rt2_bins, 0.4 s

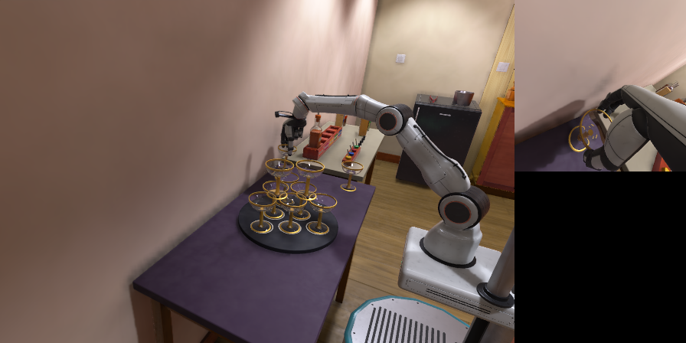R 810 -323 126, -1 1 -100, 58 -82 -1, 89, tips 22 12 176, 34 123 178, 9 122 178, -14 60 80, -31 59 73. Base. Camera 245 1079 674, 42 -81 -42, -87 -48 5

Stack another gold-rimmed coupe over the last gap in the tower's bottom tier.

0 110 167 171 128 128 167 115 128 128 128 128 127 128 128 128 128 128 128 128 128 128 128 128 128 128
